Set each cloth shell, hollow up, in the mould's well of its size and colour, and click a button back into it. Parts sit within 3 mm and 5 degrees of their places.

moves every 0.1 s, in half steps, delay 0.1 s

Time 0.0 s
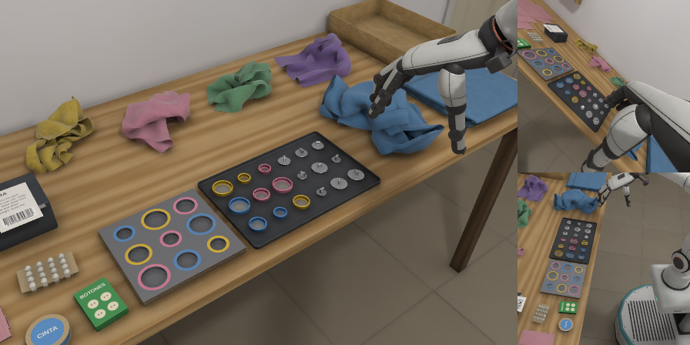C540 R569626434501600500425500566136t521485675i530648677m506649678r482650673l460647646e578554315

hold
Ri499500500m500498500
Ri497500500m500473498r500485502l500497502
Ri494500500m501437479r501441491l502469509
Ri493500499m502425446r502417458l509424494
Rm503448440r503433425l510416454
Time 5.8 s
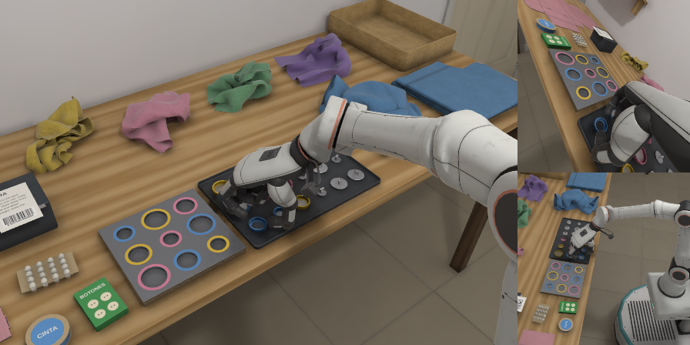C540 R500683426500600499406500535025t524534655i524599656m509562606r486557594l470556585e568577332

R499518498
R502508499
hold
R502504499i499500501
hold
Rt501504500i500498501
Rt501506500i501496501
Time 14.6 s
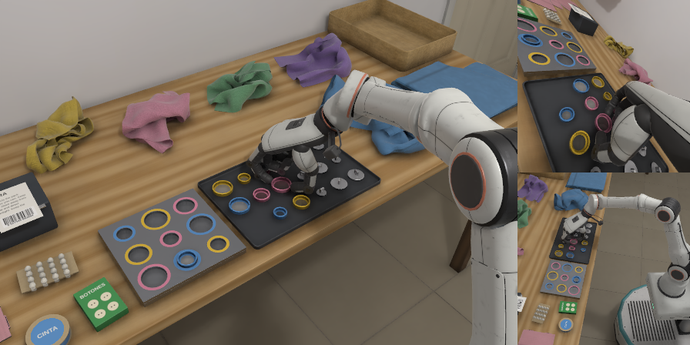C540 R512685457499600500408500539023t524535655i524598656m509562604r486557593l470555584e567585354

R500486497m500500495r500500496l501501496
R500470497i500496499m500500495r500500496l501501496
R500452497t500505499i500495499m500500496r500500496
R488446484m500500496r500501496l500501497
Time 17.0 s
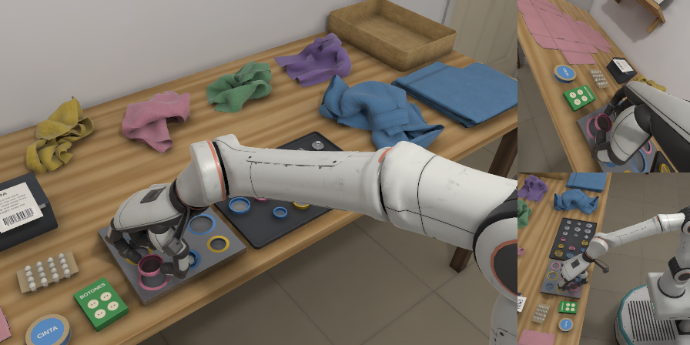C540 R452675391500600500408500539023t523536655i524597657m509564589r485561580l469559572e562576323

hold
hold
hold
R501498502
hold
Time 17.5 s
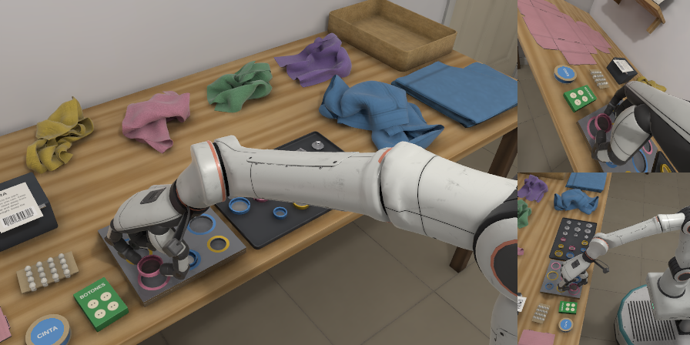C540 R452675391500600500408500539023t523536655i524597657m509564589r485561580l469559572e562576323

hold
hold
R504508499
R507518500
R507524500
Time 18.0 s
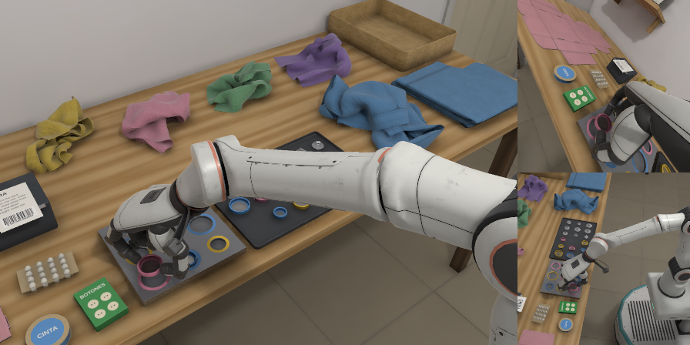C540 R453677391500600499408500539023t523536655i524597657m509564589r485561580l469559572e561576323

R504520502
R503514500
R502508499
R502504499
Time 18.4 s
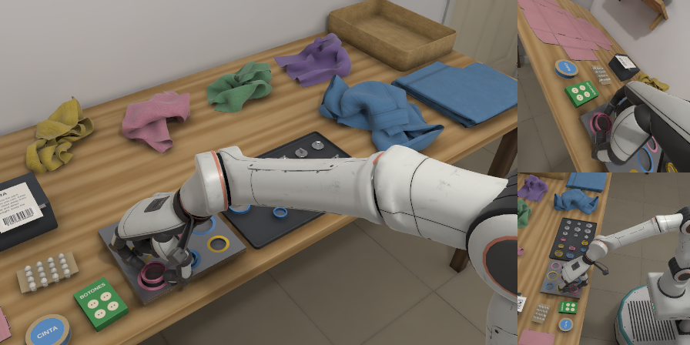C540 R453681392500600499408500539023t523536655i524597657m509564589r485561580l469559572e560576324

hold
hold
Rt500503499i500497499
R502500499t500501500i500499500
Rt500499500i500501500
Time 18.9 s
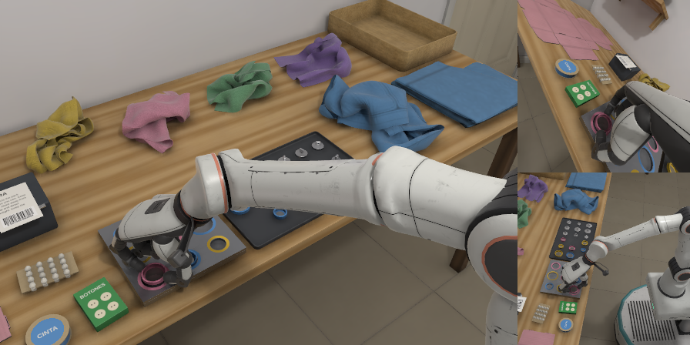C540 R453681392500600500408500539023t523535655i524597656m509564589r485561580l469559572e560576324

R502496499t500499500
R500488500t500498500i500502500
R501478502t500498500i500503500
R508466511500498500500t499497501i499503500
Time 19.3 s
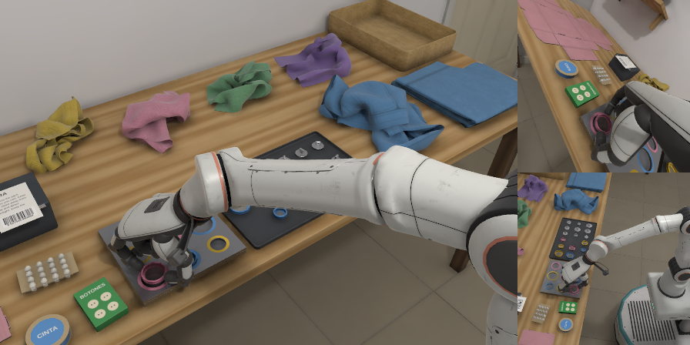C540 R453679392500600499408500539027t523533655i524599656m509564589r485561580l469559572e561576324

R516460526500496500500i499502501m500499505r500498503l501498503
R529466548500494500500t500499500m500498510r500499505l501496504
R540478570500492500500m500498510r501496506l500498507
R548486584500490500500m500500509r501498508l500499505
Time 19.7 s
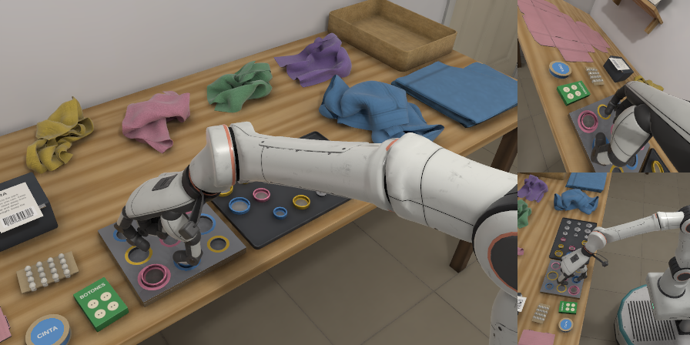C540 R459673402500600500406500535029t523531656i523602657m509561599r486558585l469556577e562576326

R551490592500492500500m500500506r500499506l501500503
R553494595500492500500r499501505l501500502
R553496595500492500500m500500502r500500503l501500502
R555498594500492500500r500500503l501500502
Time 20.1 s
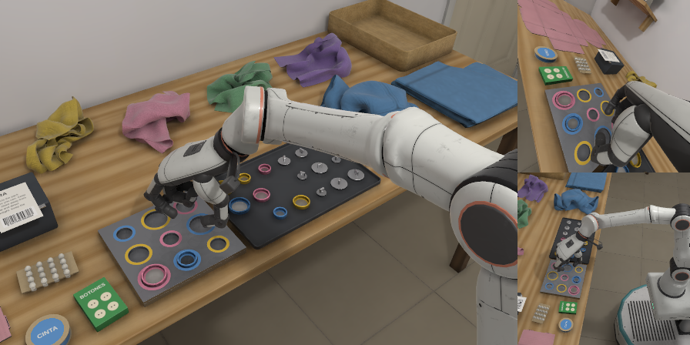C540 R470671422500600499404500528029t523531655i523602657m509561605r486557592l469556582e560579336

R554500592502492499500l500500503
R552500593502492499500
R552502593500492500500l500500502
R554504592501492502500
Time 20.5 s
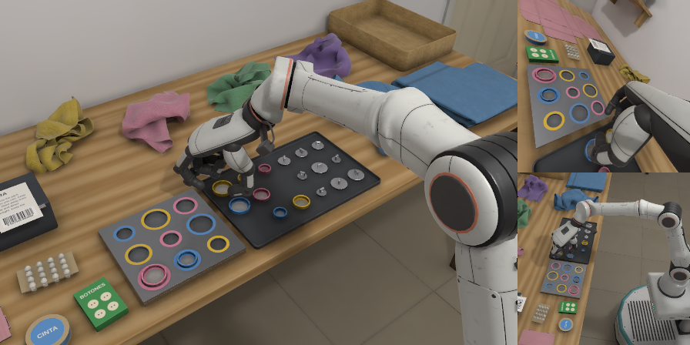C540 R481672442500600499402500522029t523531655i523602657m509562605r486557594l469556584e558585350

R551506589503492500500l501500500
R542510573502492499500
R532514556500494500500
R520516535500496500500
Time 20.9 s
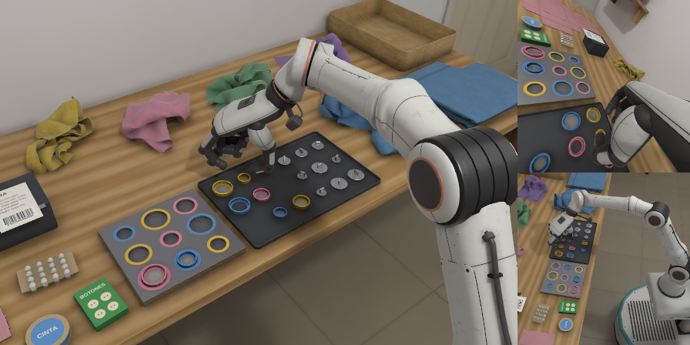C540 R490674459500600499401500516029t523531655i523602657m509562605r486557594l470556585e559593363

R513512518502496499500
R505506507
hold
hold
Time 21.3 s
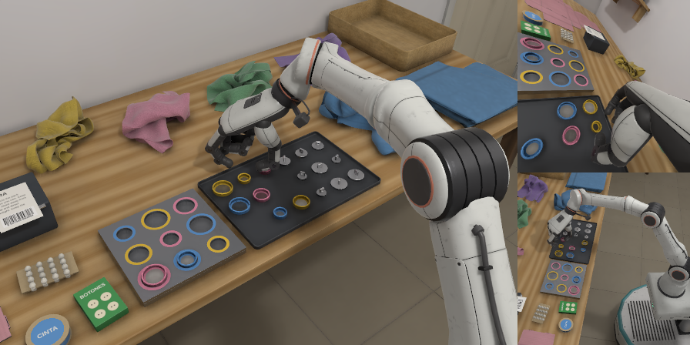C540 R491676462500600499401500514029t523531655i523602657m509562605r486557594l470556585e558595366

hold
hold
R500498497
R499498496
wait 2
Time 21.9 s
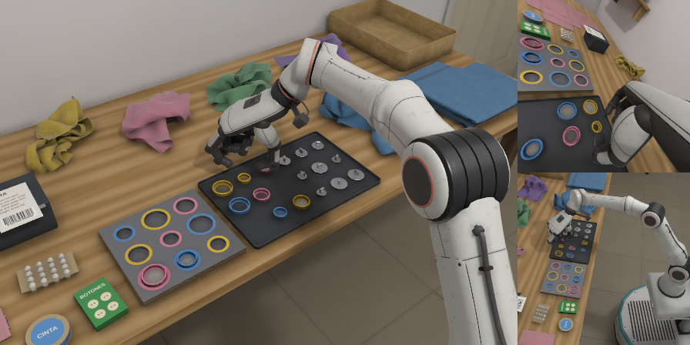C540 R491676462500600500401500514029t523531655i523602657m509562605r486557594l470556585e558595366

hold
R500512497t501505499i501495499
R500526497
R500536497
R500534497
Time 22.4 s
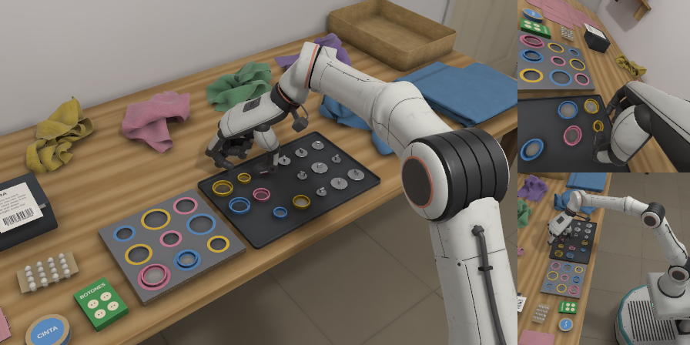C540 R491680461500600500401500514022t524536655i524597657m509562605r486557594l470556585e558596366

R500526497501500502500t500504499i500496499m500500498r500500498l500500498
R502516499t499500500i500499500m500501500r499500500l500499500
R502506499t500503499i500496499m500500498r500500498l500500499
Rt500499501i500502501m500500502r500500501l500500501
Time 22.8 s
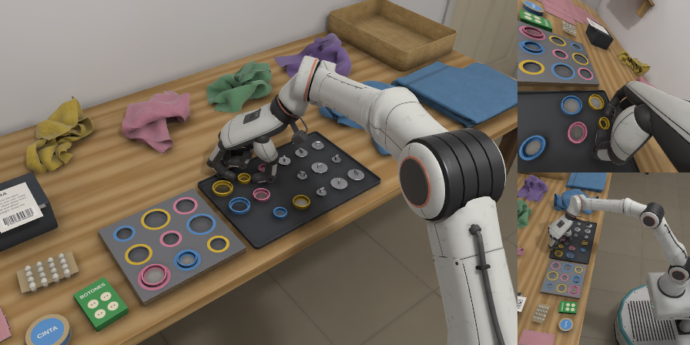C540 R491685461500600500401500514019t523538654i524595656m509562604r486557593l470555584e558596367

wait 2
Rt501502500i500499501
Rt501505500i500496501l501500500
hold
Ri500495500
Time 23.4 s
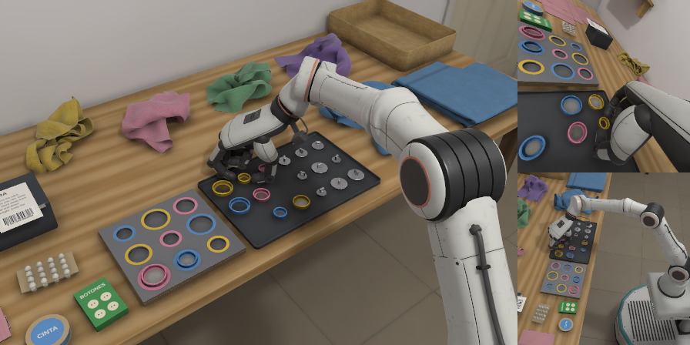C540 R491685461499600500401499514014t524541655i525593656m509562606r486557594l470555585e558596367

Rt500502500i501495500
R502502499t500497500i500500501
Rt500499499i500499500m500500498r500500499l500500499
Rt500502498i500498499m500499495r500500496l501500496
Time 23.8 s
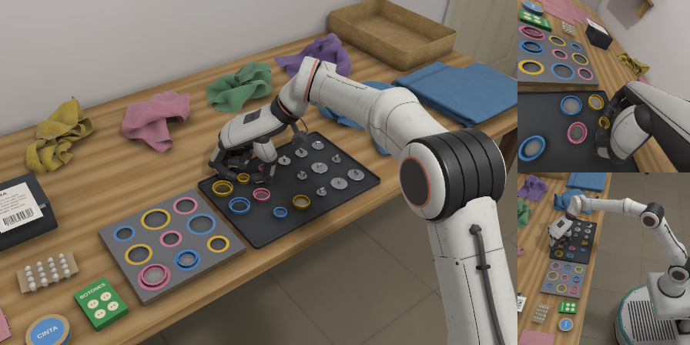C540 R491685461499600500401499514013t525541655i525590656m509562606r486557594l470555584e558596367

R502500499i500497499
R502492499t500504499i500496499m500500495r500500496l501501496
R502480499m500500495r500500496l501501496
R500460497t500504500m500500496r500501496
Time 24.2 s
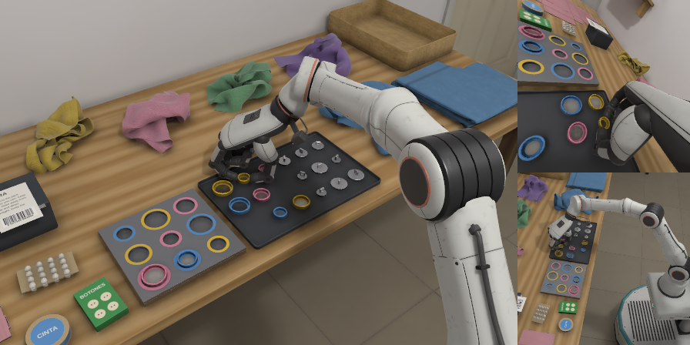C540 R491685461500600500401500514011t525542654i525589656m509561599r486557589l470556580e558596367

R500448493i500496499m500500496r500501496l500501497
R494448467m500500496r500501496l500501497
R487456438i501495499m500500496r500501496l500501497
R482470412t501504499m500501496r499501496l500501497
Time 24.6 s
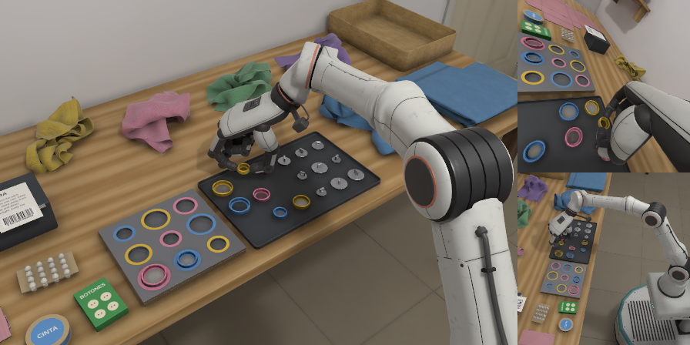C540 R490675457499600500401499514011t524543654i525588656m509561594r486558583l470558575e559590360

R477484399
R477494396m500502498r499502498l500501498
R476496394
R477500396
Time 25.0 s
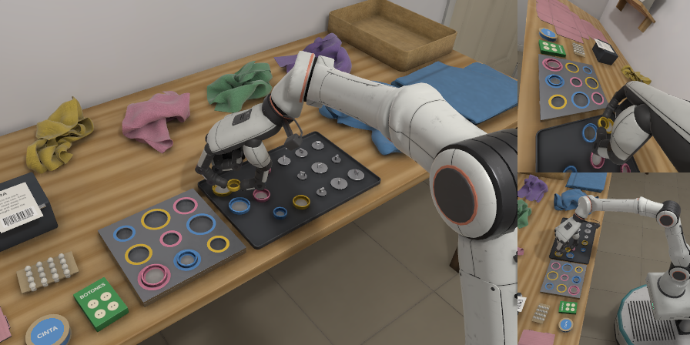C540 R485672436500600501401499514012t525542655i525588657m509563590r486559580l469559572e562581343

R478504400t500505498m500501499r500502499
R483508414
R487510433
R491512457
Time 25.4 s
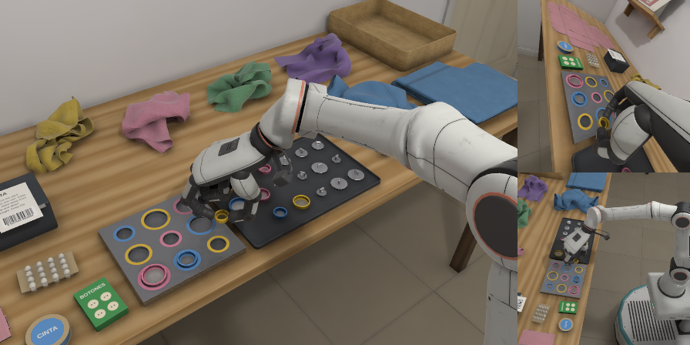C540 R481673416500600501401500514012t525543654i525588657m509564589r486561579l469559572e565576330

R495510476
R499506491
R500502497
hold
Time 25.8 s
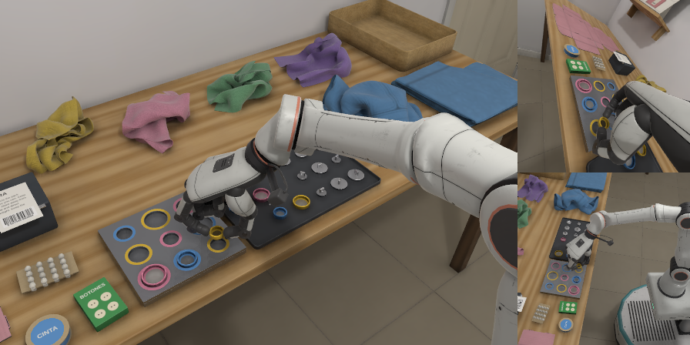C540 R480675411500600500401500514012t525543654i525588657m509564589r486561579l469559572e566576329

hold
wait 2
R503498500
hold
hold
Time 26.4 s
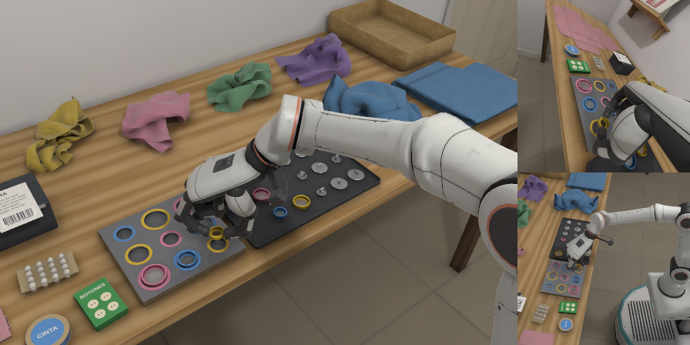C540 R480675411500600500401500514012t525543654i525588657m509564589r486561579l469559572e566576329

hold
R503508500
R503518500
R503524500
R502520499
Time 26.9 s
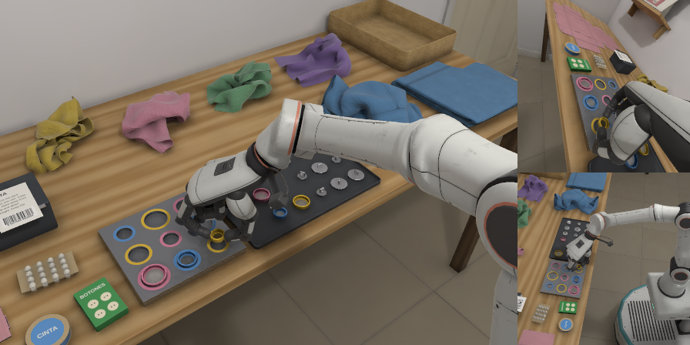C540 R480679412500600500401500514012t525543654i525588657m509564589r486561579l469559572e565576330

R502514499
R502510499
hold
hold
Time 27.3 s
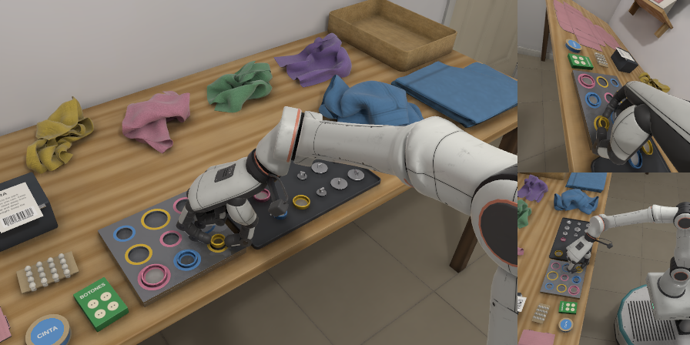C540 R480682412500600500401500514012t525543654i525588657m509564589r486561579l469559572e564577331

hold
Rt500502500i500498499
R500500500t500499500i500499500
R502498499i500501500
R502496499t500499500i500502500
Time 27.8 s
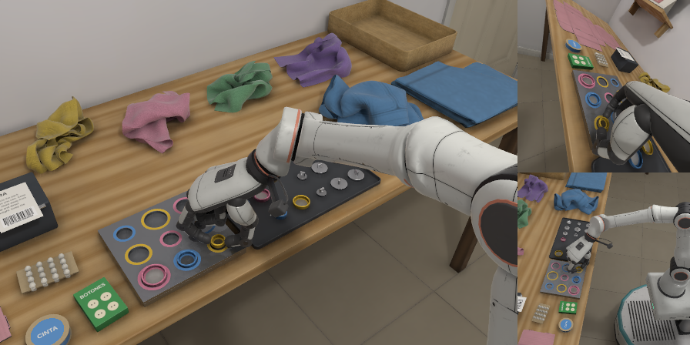C540 R480682412500600500401500514014t525541655i525588657m509564589r486561579l469559572e564577331

R502488499t500498500i500503500
R501478502t500497500i500503500
R506468508t500497500i500504500m500499502r500499501l500499501
R510462520i499503500m500499508r500498506l501498505
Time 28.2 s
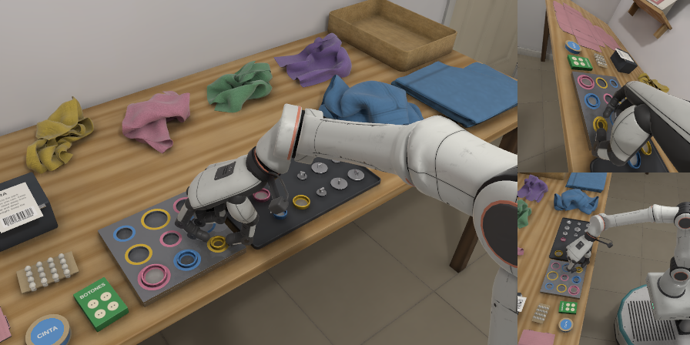C540 R480678412500600500401500514018t524539655i525592657m509564589r486561579l469559572e565576330

R519464543m500497510r500498505l502496506
R528476566m500498510r500498509l501498507
R535488583t500501500m500500508r500500505
R537492589r500501505l501499503
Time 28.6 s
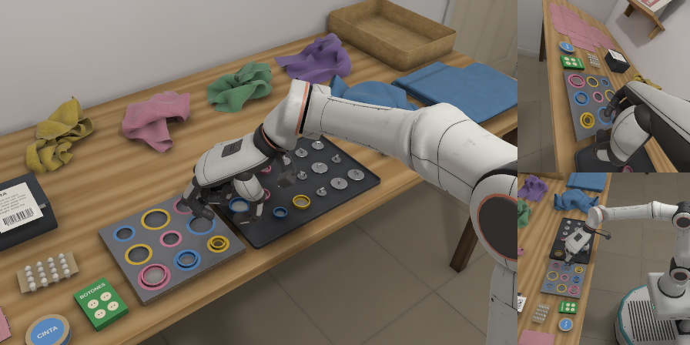C540 R485672423500600500401500514019t524537655i524594657m509561601r486558588l469555579e564578337

R536494592m500501503r500500503l501500502
R536498592l501500503
R537500594r500499502
R538502591r500499502l500500502
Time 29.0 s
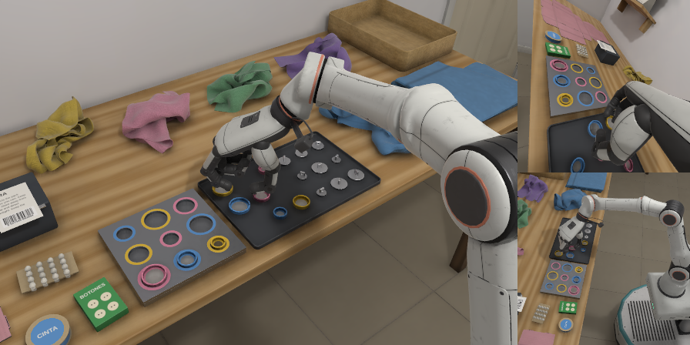C540 R493672444500600499401500514019t525538655i524595657m509562605r486558592l470555583e562585352

R537504589
R537506586
R531510574
R522514555
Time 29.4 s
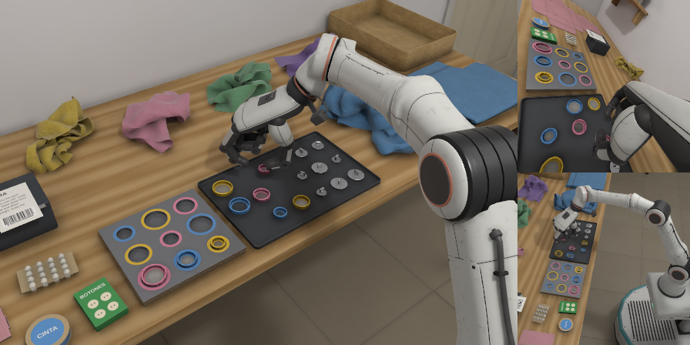C540 R500673463500600499401500514019t525538655i524595657m509562605r486557593l470555584e562595367

R514516534
R507512517
R502506506
hold
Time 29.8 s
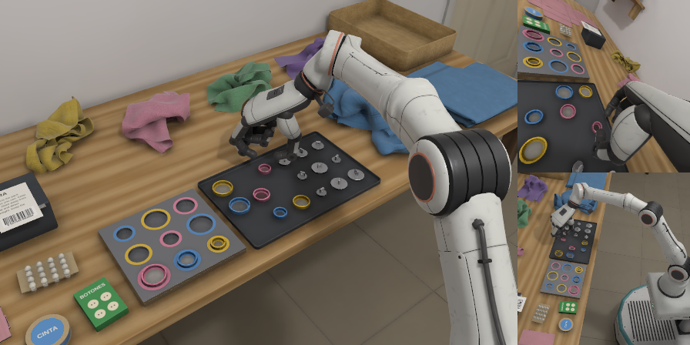C540 R503676470500600499401500514019t525538655i524595657m509562605r486557593l470555584e562599371

R500498497
hold
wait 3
R500496497
hold
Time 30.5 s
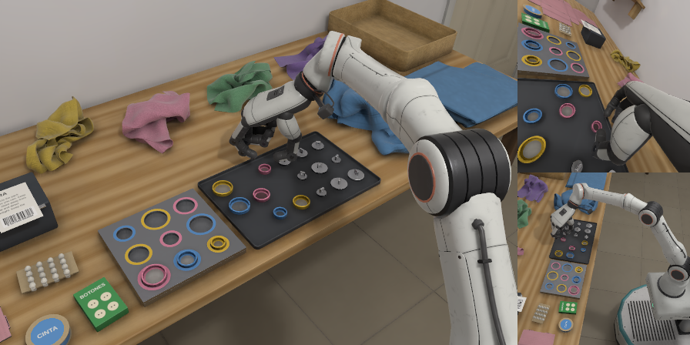C540 R503677470500600500401500514019t525538655i524595657m509562605r486557593l470555584e562599371

hold
hold
R498512497
R498526497
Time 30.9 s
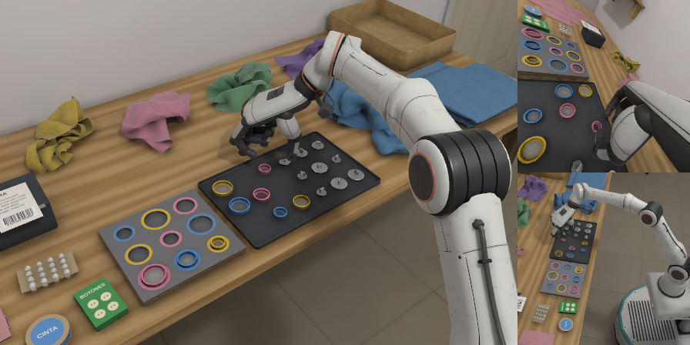C540 R503677470500600500401500514019t525538655i524595657m509562605r486557593l470555584e562599371

R498536497
R500534497
R500528497
R500518497
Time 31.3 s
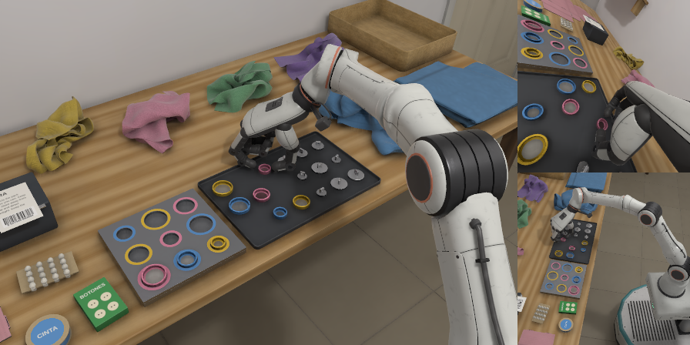C540 R503685470500600500401500514019t525538655i524595657m509562605r486557593l470555584e562600372

hold
R500502497
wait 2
Rt500505500i501496501
hold
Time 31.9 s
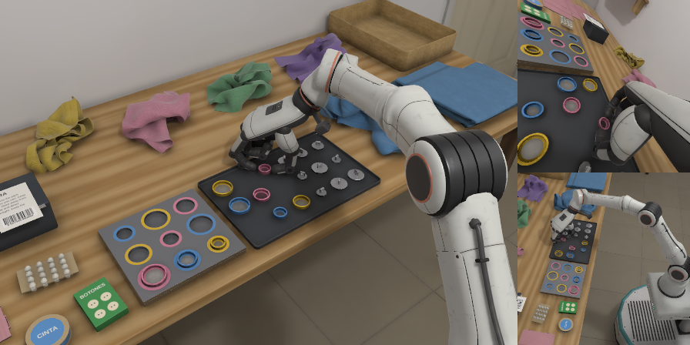C540 R502685470499600500401499514017t525540655i524593656m509562605r486557593l470555584e562600372

Ri501495500
Rt500502500i500495500
Rt500498499i500499499
Rt500501498i500498499m500500497r500500497l501501498
Rt500503498i500498499m500500495r500500496l501501496
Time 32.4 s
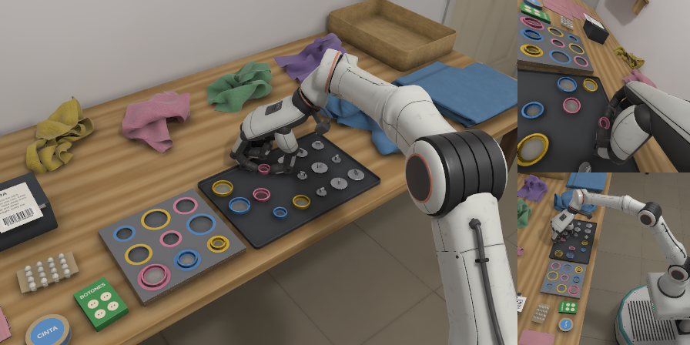C540 R502686470500600500401500514013t524541654i525589655m509562604r486557593l470555584e562600372

Rt500504499i500496500r500500496
R502496499m500500495r500500496l501501496
R502488499m500500496r500500496l501501497
R502472499t501504499i501496499m500500496r500501496l501501497
